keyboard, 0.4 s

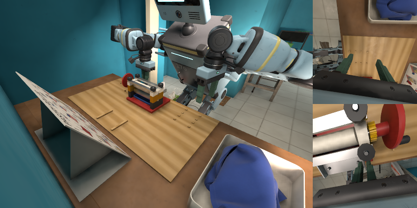R -58 371 807, -1 100 -1, -75 0 66, 11. L 196 289 493, 0 100 0, -79 0 -61, 68. Base. Camera 470, 1 55 83, 100 -2 0

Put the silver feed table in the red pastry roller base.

R> a2 r15 w2
